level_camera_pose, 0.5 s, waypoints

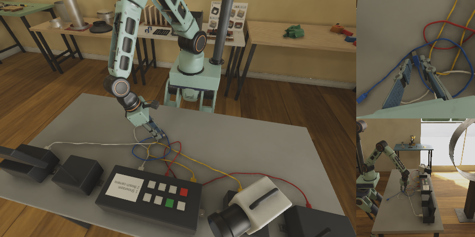R -93 557 454, 37 93 7, 15 1 -99, 26. Base. Camera 1398, 0 72 70, 100 0 0
R477639364537593507515501401026 B500500500

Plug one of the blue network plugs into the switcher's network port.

R477642364537593507515501401026
